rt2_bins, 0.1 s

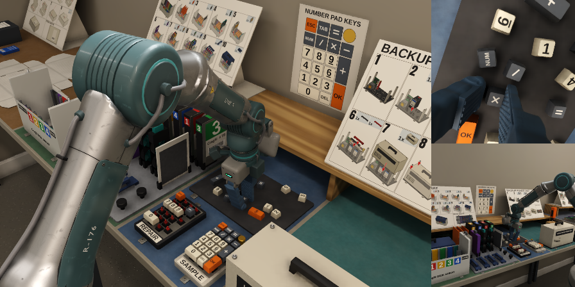R 609 200 17, 13 3 -99, 97 21 13, 21. Base. Camera 72 -344 699, 52 64 -57, 78 -63 0

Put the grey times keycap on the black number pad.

0 128 128 128 128 128 128 232 128 128 128
